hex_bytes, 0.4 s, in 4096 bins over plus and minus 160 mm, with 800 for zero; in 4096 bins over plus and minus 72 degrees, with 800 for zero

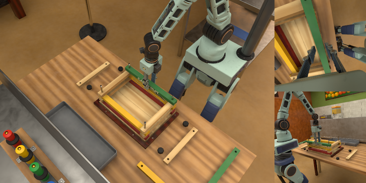R 57 1019 783, 0 100 0, 70 0 72, 42. Base. Camera 1154, -1 81 58, 100 1 0

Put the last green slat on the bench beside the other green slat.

8017FC7FB8018007FEFF2800800800
